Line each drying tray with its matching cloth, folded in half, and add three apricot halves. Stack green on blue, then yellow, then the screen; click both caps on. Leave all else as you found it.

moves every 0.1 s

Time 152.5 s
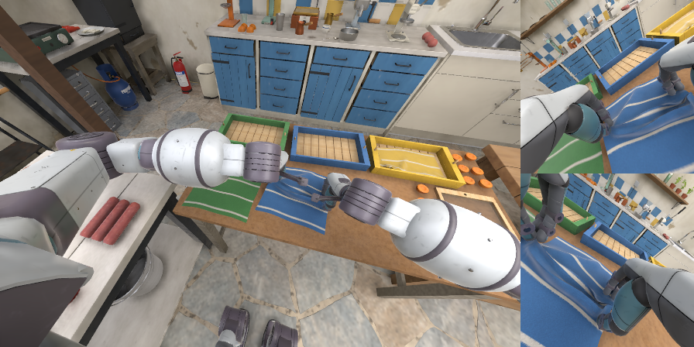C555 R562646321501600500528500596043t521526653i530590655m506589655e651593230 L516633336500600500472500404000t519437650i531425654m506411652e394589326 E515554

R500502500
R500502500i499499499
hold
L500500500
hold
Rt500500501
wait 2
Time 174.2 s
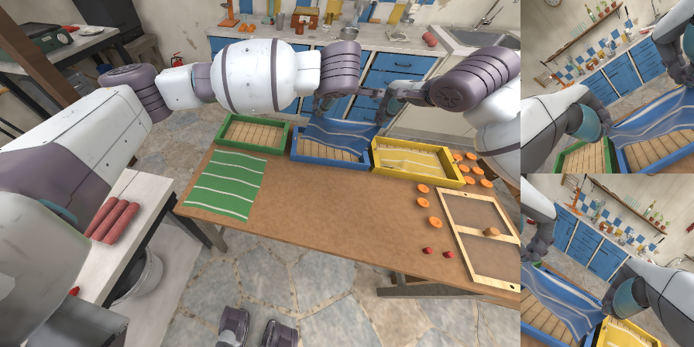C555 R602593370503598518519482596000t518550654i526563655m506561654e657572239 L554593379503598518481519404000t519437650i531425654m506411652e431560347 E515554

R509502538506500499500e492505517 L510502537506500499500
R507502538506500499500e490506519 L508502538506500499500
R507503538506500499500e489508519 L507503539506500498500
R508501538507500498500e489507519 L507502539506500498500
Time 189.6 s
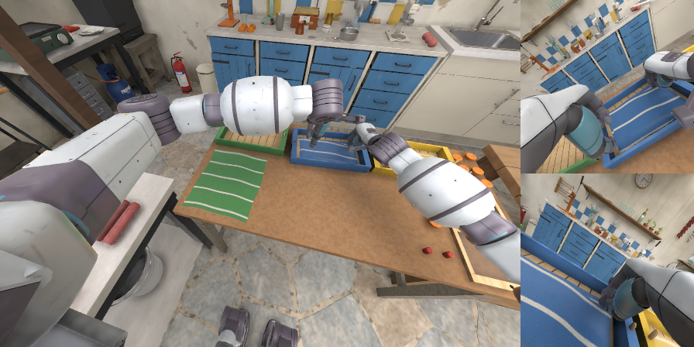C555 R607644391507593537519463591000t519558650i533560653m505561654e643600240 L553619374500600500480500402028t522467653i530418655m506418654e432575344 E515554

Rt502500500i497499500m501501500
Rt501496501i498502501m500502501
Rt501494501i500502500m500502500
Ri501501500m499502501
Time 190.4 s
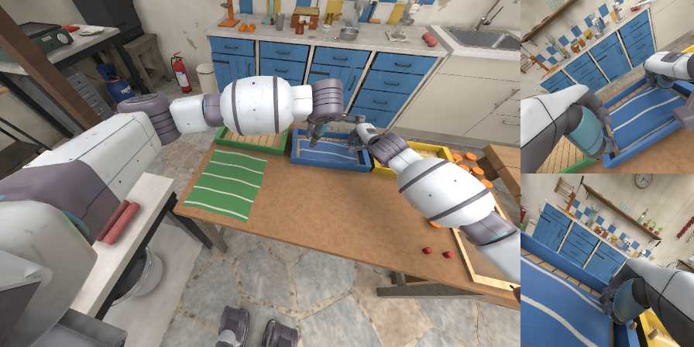C555 R607645391507593537519463591000t519552651i532565655m504565655e643600240 L553619374500600500480500402028t522467653i530418655m506418654e432575344 E515554

R499503498500500499500t501503499i500497499m500499500
R499503499t502514495i499489496m501492498
R499502499t504523490i498483492m502489495
Rt504522491m502490495
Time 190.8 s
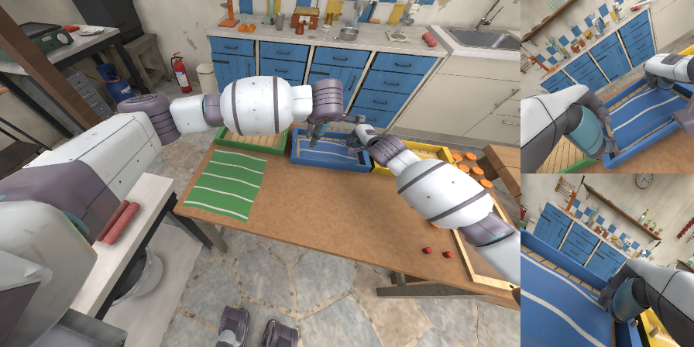C555 R607645391508593537518463591000t520559648i535558652m504562654e643601240 L553619374500600500480500402028t522467653i530418655m506418654e432575344 E515554

Rt503513495i495491496m501494497
R500500500i494496498
Rt503513495i495493497m502492496
R500501500t505515493i497488494m502491495
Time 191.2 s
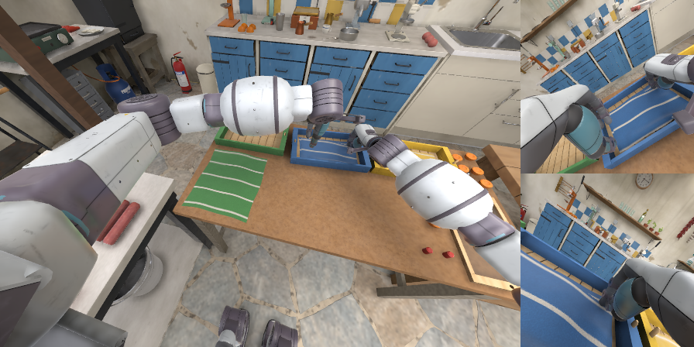C555 R607645391508593537518463591000t519562648i532560653m504563655e643601240 L553619374500600500480500402028t522467653i530418655m506418654e432575344 E515554

Ri498487494
R500501500t505515494i496487494m502490495
Rt505515494
hold
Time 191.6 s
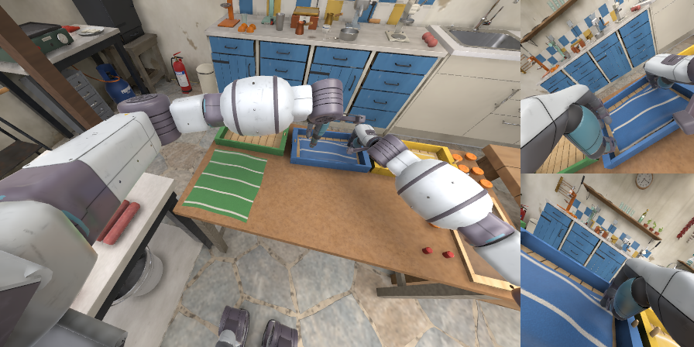C555 R607646391508593537518462591000t516562649i528559653m503564655e643601240 L553619374500600500480500402028t522467653i530418655m506418654e432575344 E515554

Ri500486493
R501501501
hold
Ri501487494
hold
R501501501
R501501502
R501501503
R501501504
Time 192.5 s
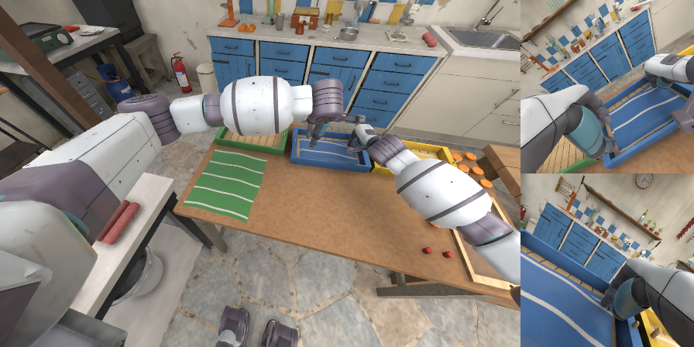C555 R607646391508593537518462591000t516562649i527559653m503564655e643601240 L553619374500600500480500402028t522467653i530418655m506418654e432575344 E515554

R501501505500500501500
R501501505
R501501505
R501501505
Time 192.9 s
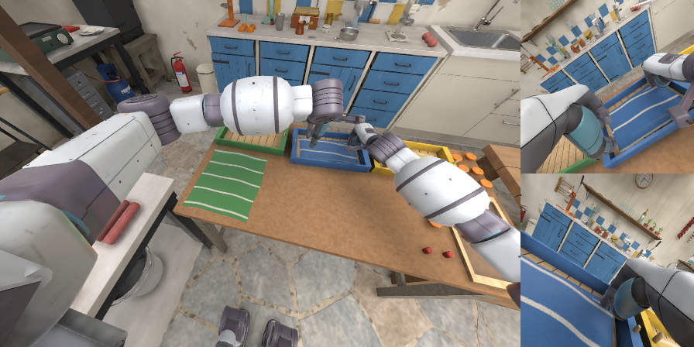C555 R607646393508593537518463591000t516562649i527559653m503564655e642601242 L553619374500600500480500402028t522467653i530418655m506418654e432575344 E515554

R501501505
R501501505
R501501505
R501501505
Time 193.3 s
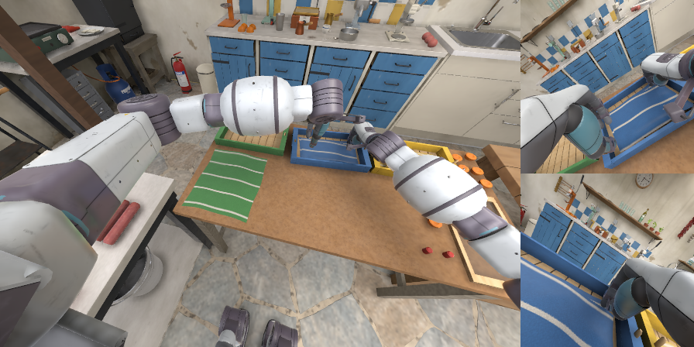C555 R608646395508593537518463591000t516562649i527559653m503564655e641601243 L553619374500600500480500402028t522467653i530418655m506418654e432575344 E515554

hold
R500501502t507504499i502495498m503495497
R500501501501499501500t506499500i503499500m502497498
Rt504495501i503501501m502498499
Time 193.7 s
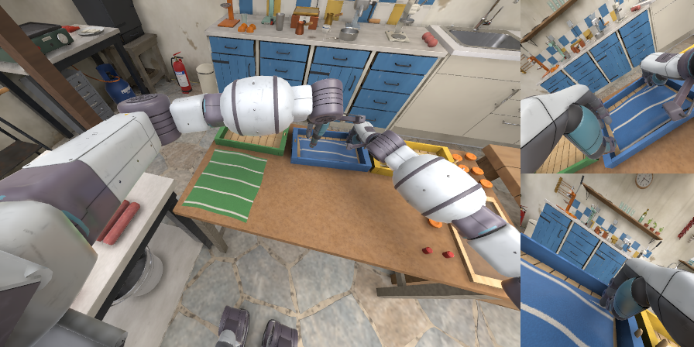C555 R608646396507593537518462591000t518562648i531560653m504565655e641601244 L553619374500600500480500402028t522467653i530418655m506418654e432575344 E515554

Rt503496501i500499500m501495499
Rt504506498i499492497m502492497
Rt505515494i498487494m502489495
Ri498488494 E513495
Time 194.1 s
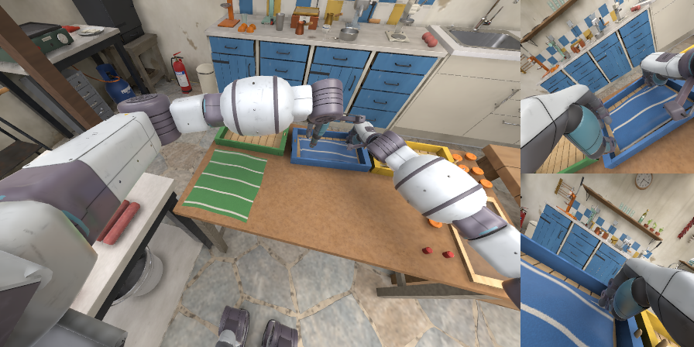C555 R608646396507592538518462591000t519562648i534557653m505564655e641601243 L553619374500600500480500402028t522467653i530418655m506418654e432575344 E515554

Rt505515494 E539486
E574474
Ri495491495m502489494 E608462
Rt505515493 E632453
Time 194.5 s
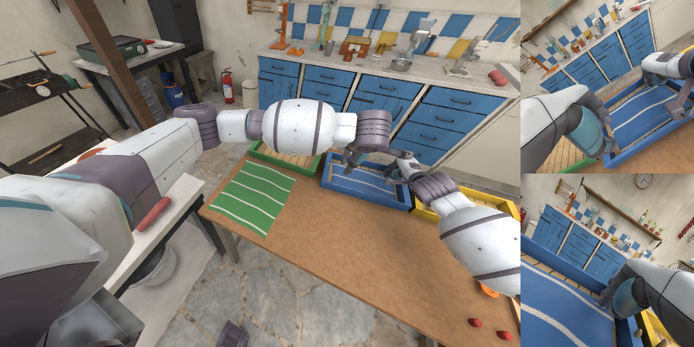C549 R650648357517592534543462582000t519563649i532558653m505564655e639603201 L592621352500600500453500412028t522467653i530418655m506418654e467577358 E532549

Ri496489494 E643449
E638451
Ri497488494 E619458
E586470
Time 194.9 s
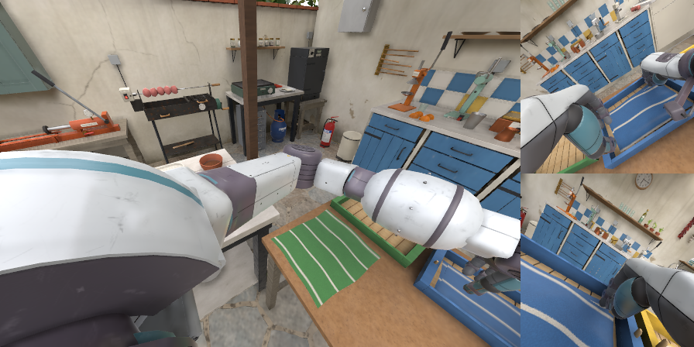C538 R695652260532592520579462548000t517563649i529558652m504565655e604607132 L642625285500600500414500449028t522467653i530418655m506418654e538581355 E563537

hold
Rt508515493i501487494
hold
hold
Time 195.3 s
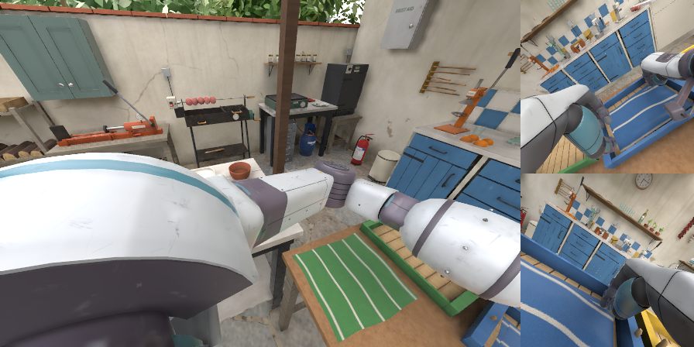C536 R697653236534592516584462538000t517562649i529558652m504565655e592608121 L648626268500600500408500460028t522467653i530418655m506418654e553582349 E570535

Rt506506497i501495497m502493496
Rt505506497i501495498
Rt505509495i501493497m501492496
Rt504511494i500492497
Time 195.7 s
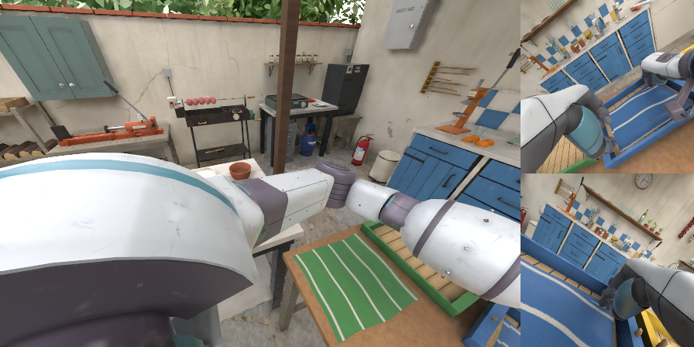C536 R697653236534592516584462538000t519563648i533557652m504565655e592608120 L648626268500600500408500460028t522467653i530418655m506418654e553582349 E570535

Rt503505498i499496499m501492497 E494502
Rt502498501i498501501m502494498 E473509
Rt502491504i497505502m502497500 E441521
Rm501497499 E405533
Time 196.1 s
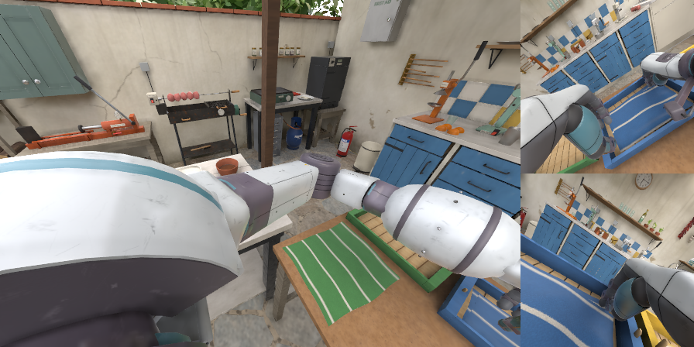C538 R695652260532592520579462548000t518561649i531559653m505565656e604607133 L642625286500600500414500449028t522467653i530418655m506418654e538581355 E563538

E376544
E359550
Rt504493503i499502500m502496498 E357551
E371546
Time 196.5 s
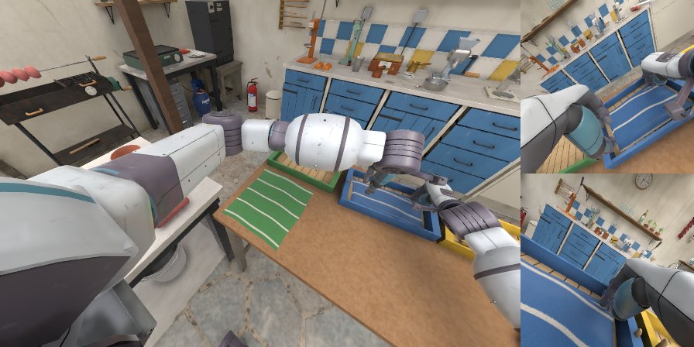C549 R649648358517592534543462582000t517561649i530559653m505565656e639603202 L591621353500600500453500412028t522467653i530418655m506418654e466577357 E531549

E399536
E437522
hold
hold
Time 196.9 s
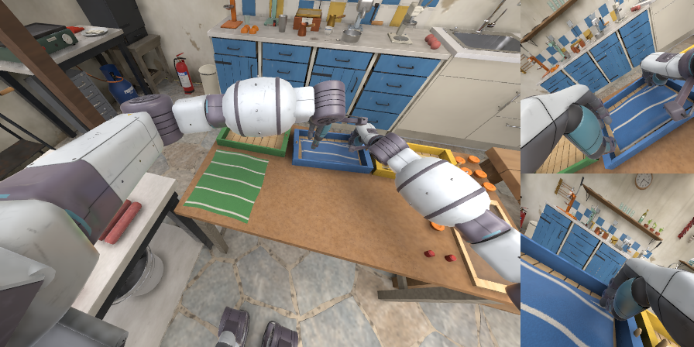C555 R608646395507592538518462591000t517561649i530559653m505565656e641601242 L554619374500600500479500402028t522467653i530418655m506418654e433575344 E515554

hold
hold
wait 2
Rt504497502i499500500m501494497
Rt505507498i499493497m501491495e504490504
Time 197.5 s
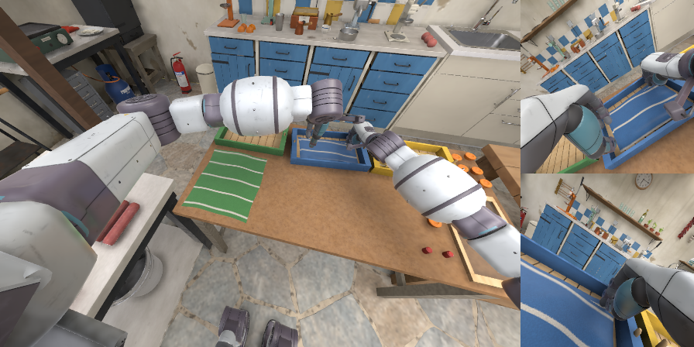C555 R607646396507592538518462591000t517561649i530559653m505566656e641601244 L553619374500600500480500402028t522467653i530418655m506418654e432575344 E515554

Rt507516494i498487494m501487494e509481506
Rt507516493e512475508
R500501500i499487494e511475508
R501501500499500500500i501487494e510475508
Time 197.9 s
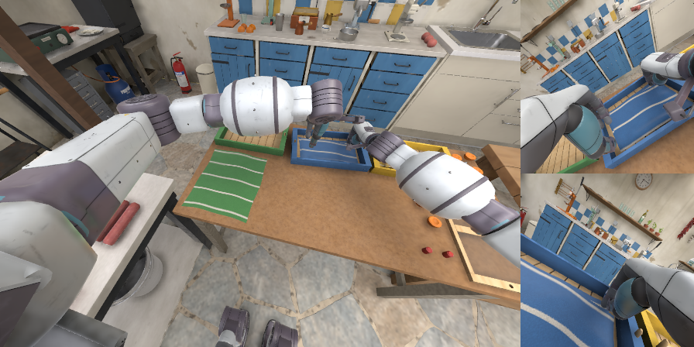C555 R607646396507592538518462591000t514561649i526558653m503566656e645593246 L553619374500600500480500402028t522467653i530418655m506418654e432575344 E515554

Ri502487494e509475508
Rt507496502i504502501m503497498e508476508
Rt507493502i505504501m502498498e507479506
Rt505492503i503505502m502499499
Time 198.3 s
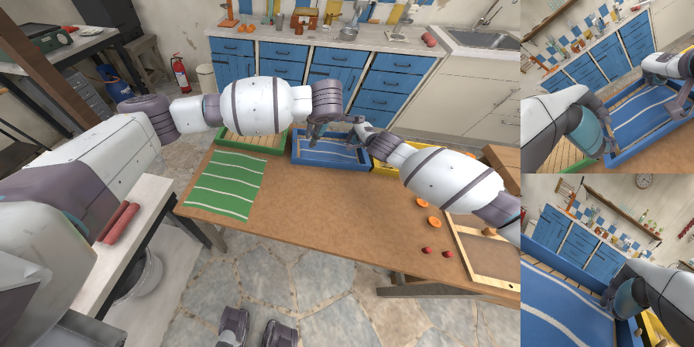C555 R607646396507593537518462591000t517561648i531559653m504567656e648584249 L553619374500600500480500402028t522467653i530418655m506418654e432575344 E515554

Rt503492502i502504502m500498499
Rt503492503i501503502m501495499
Rt504502500i500496499m501491497
Rt506512495i499490495m502489495
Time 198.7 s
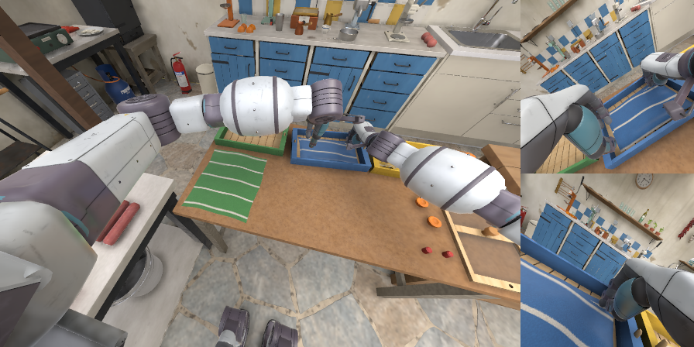C555 R607646396507593537518462591000t517560649i532558653m504565656e649583249 L553619374500600500480500402028t522467653i530418655m506418654e432575344 E515554

Rt506517493i498488494m502488494
Rm502488494
Rt505516493i496492496 Lt500501500i500499500m500499500
R500500500t505509496i495497497m502492495 Lt500503500i500497500m500497500
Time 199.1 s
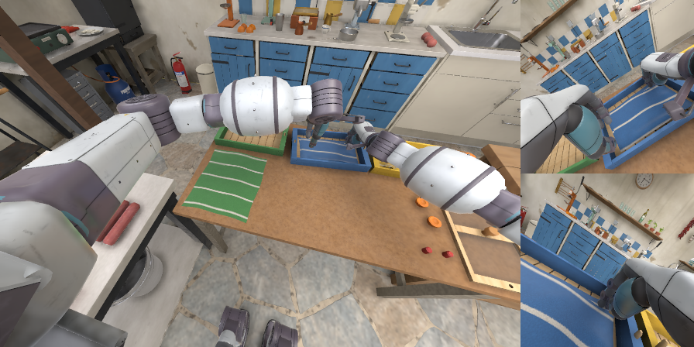C555 R607646396507593537518462591000t519563648i533555652m504564656e649583249 L553619374500600500480500402029t522467653i530417655m506417654e432575344 E515554

R500499500t503490502i496510501m501506499 L499500500
R499495500t503472505i500524503m501512498 L497500499
R499490500t504473505i500522503m501514500 L494500498500501500500
R499484499499500500500t503473506i501520504m500513500 L490499497
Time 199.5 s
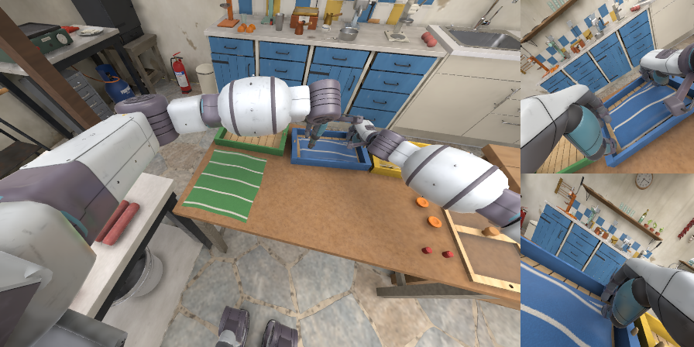C555 R607643396507593537518462591015t521541652i531576654m505577654e649582249 L551619374500600500479500402034t522469653i530415655m506415654e430575343 E515554

R499481498t501484501i499513501m501515500 L488499496500501500500
R499478498498501500500t501492501i499507500m501507500 L487498496500501500500
R498479498498501501500m501502500e505486502 L487499496
R496479498498500501500e504485503 L485498497500501500500e484496498
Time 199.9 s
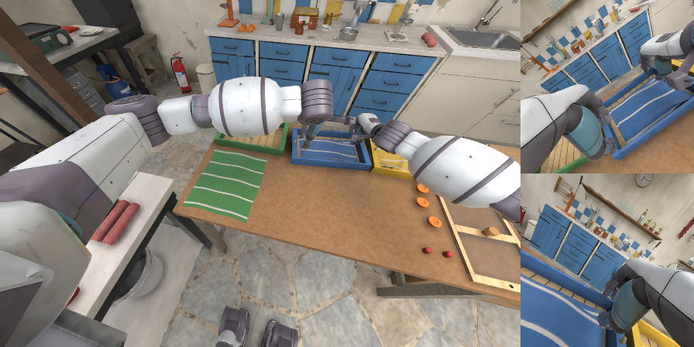C555 R606635395507593535519464592035t521530653i530585654m506586654e651578249 L546618372500600500478500402034t522469653i530415655m506415654e425575343 E515554

R493481496498500501500m500499500 L483499496
R484482492497501501500 L479498497500501500500
R475486488496501501500 L475501496
R466489485495501501500 L471500497500501500500
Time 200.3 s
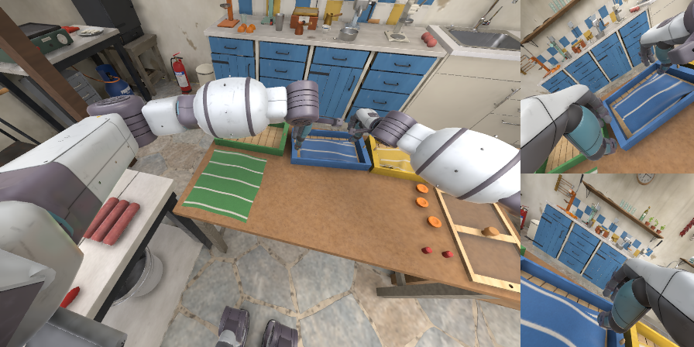C555 R599629391506595531520469593035t521530653i530585654m506586654e651575250 L537618371500600501477501403034t522469653i530415655m506415654e417574341 E515554

R462491484494501501500e496496512 L468500497e468495492
R459493483493501501500e494496515 L466500498499501500500
R459492482493501501500e492497516 L466500498499501500500
R459493481493502501500e491500516 L466500498
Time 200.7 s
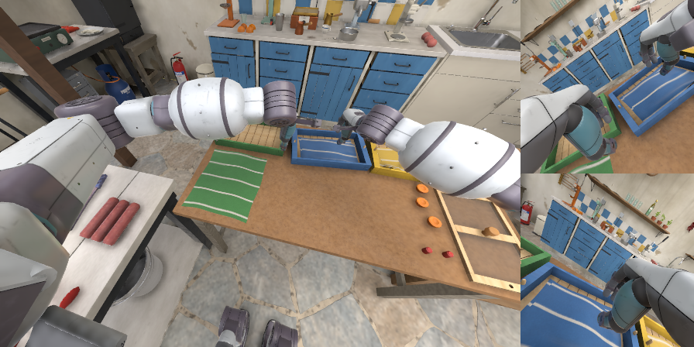C555 R583626384504597523522477595035t521530653i530585654m506586654e649574255 L524618370500600500476500403034t522469653i530415655m506415654e403572337 E515554

R458493482494502501500e490500518 L466500497500501501500
R458494482493502502500 L466500497
R458493482493501502500 L466499498500501500500
R459493481493501501500 L466500498
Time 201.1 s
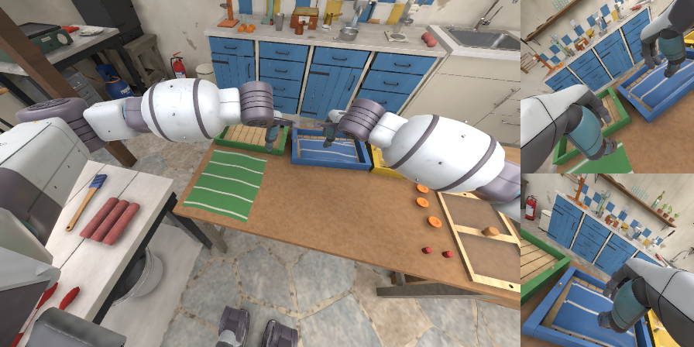C555 R566623376502599514525486596035t521530653i530585654m506586654e645574262 L510618369500600501475501403034t522469653i530415655m506415654e390570331 E515554

R458493481493501501500e485500522 L466501497499501500500
R459492482493502501500e483499524 L467500497
R459493483494502501500e482500524 L467499498500501500500
R459495482494501501500e480503524 L466501497
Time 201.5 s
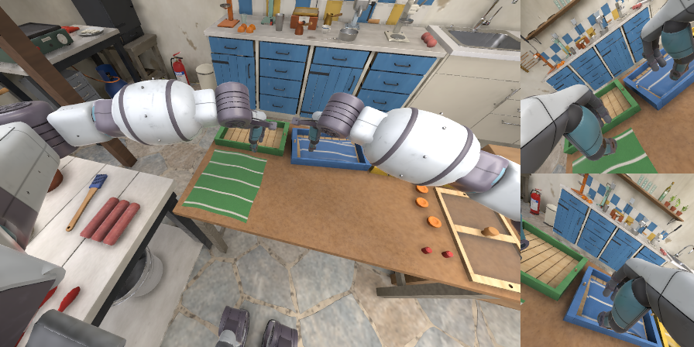C555 R550620368501600506527494596035t521530653i530585654m506586654e638575271 L497618368500600500473500404034t522469653i530415655m506415654e377568324 E515554

R459495482494501502500e480503523 L466502496500501500500
R460498482495501501500e479505522 L467503494
R461502481497501501500e479507520 L467505493
R463507480498500500500 L468508491
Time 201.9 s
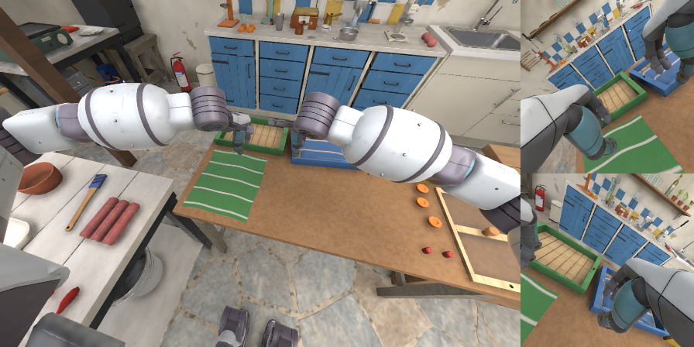C555 R534619360499600501528499596035t521530653i530585654m506586654e630577280 L484619366500600501472500404034t522469653i530415655m506415654e364564314 E515554

R464508481 L468509490
R464509482 L468509489
R464511482 L468510488e474487472
R464511481 L468510489
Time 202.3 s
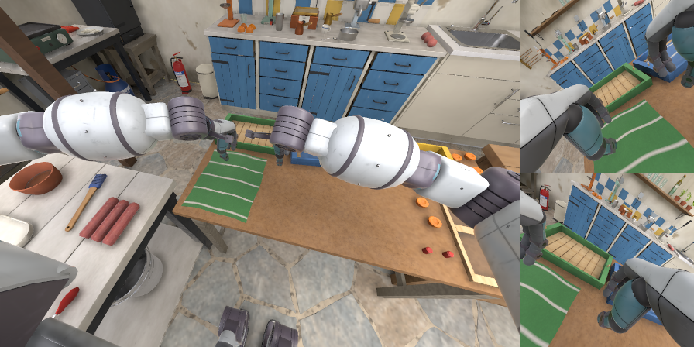C555 R520623353500600501528500596035t521530653i530585654m506586654e622582286 L471623361500600501472501404034t522469653i530415655m506415654e354561304 E515554

R464510481e475510514 L468510489
R464510481e474511514 L467511488
R465510482e473511514 L468510488
R466511481e472513512 L469511488
